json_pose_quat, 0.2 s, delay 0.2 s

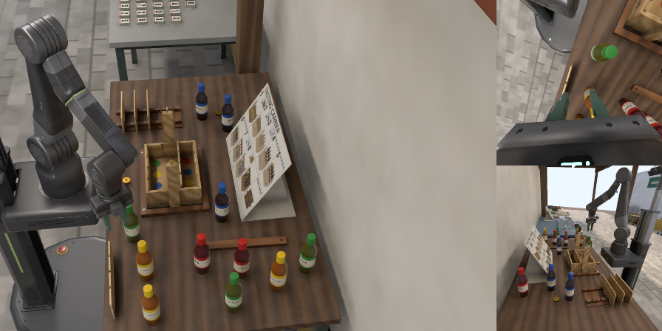R 254 -294 207, 0 0 -100, 89 45 0, 40. Base. Camera 438 -1366 1500, 13 69 -71, 99 -14 4
{"arm": {"position": [0.254, -0.294, 0.207], "rotation": [0.000, -0.525, -0.851, -0.001], "gripper": 0.040}, "base": [0.000, 0.000, 0.000]}

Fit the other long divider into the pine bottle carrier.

{"arm": {"position": [0.234, -0.353, 0.208], "rotation": [-0.001, -0.646, -0.764, 0.000]}}
